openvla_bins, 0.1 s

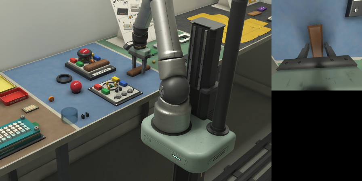R 16 -112 1920, -3 86 50, -72 -37 58, 55. Base. Camera 883, 3 -86 -50

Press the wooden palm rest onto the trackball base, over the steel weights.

127 128 128 128 128 128 35 128 128 128
